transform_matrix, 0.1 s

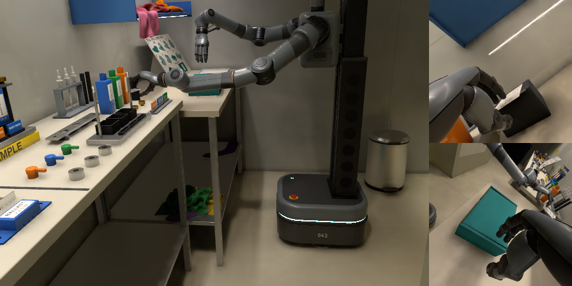R 632 -158 949, -1 -6 -100, -1 100 -6, 52, tips 17 12 123, 27 81 125, 6 81 124, -16 81 121. L 845 336 881, 72 -12 -68, -67 12 -73, 32, tips 17 -21 124, 26 -69 125, 6 -71 125, -15 -70 121. Base. Camera 223 1885 1187, 17 -93 -33, -98 -17 -5
right matrix: -1.000 -0.005 -0.012 0.632 -0.004 0.998 -0.063 -0.158 0.012 -0.063 -0.998 0.949; gripper: 0.052; thumb: 0.017 0.012 0.123; index: 0.027 0.081 0.125; middle: 0.006 0.081 0.124; ring: -0.016 0.081 0.121
left matrix: -0.173 -0.670 0.721 0.845 -0.985 0.121 -0.125 0.336 -0.003 -0.732 -0.681 0.881; gripper: 0.032; thumb: 0.017 -0.021 0.124; index: 0.026 -0.069 0.125; middle: 0.006 -0.071 0.125; ring: -0.015 -0.070 0.121
base: 0.000 0.000 0.000

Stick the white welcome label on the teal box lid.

right matrix: -1.000 -0.005 -0.011 0.631 -0.004 0.998 -0.062 -0.158 0.011 -0.062 -0.998 0.950; thumb: 0.017 0.013 0.123
left matrix: -0.171 -0.670 0.722 0.858 -0.985 0.120 -0.123 0.334 -0.004 -0.732 -0.681 0.881; gripper: 0.023; thumb: 0.017 -0.025 0.124; index: 0.025 -0.062 0.125; middle: 0.006 -0.065 0.125; ring: -0.015 -0.065 0.121
